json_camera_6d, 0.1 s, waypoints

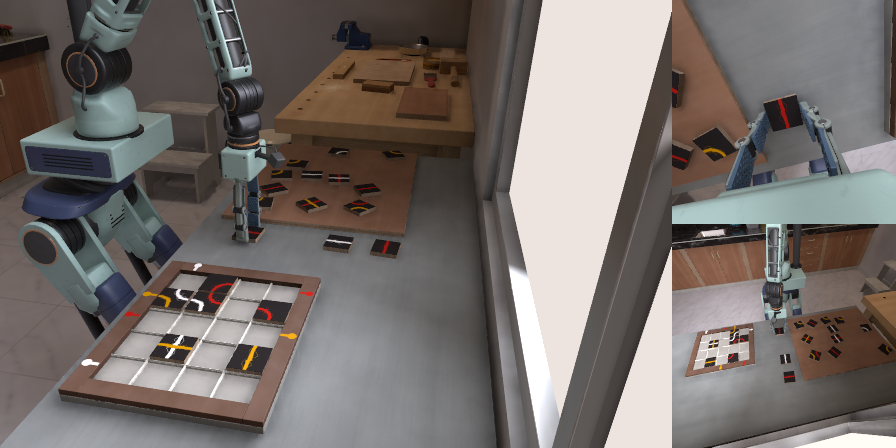R -189 3 1192, -2 89 46, -25 44 -86, 54. Base. Camera 573, 2 -89 -45
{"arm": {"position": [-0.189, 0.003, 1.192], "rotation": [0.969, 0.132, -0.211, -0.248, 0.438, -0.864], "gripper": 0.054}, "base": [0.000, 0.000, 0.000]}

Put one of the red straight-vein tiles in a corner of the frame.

{"arm": {"position": [-0.189, -0.012, 1.183], "rotation": [0.971, 0.127, -0.203, -0.239, 0.439, -0.866], "gripper": 0.048}, "base": [0.000, 0.000, 0.000]}
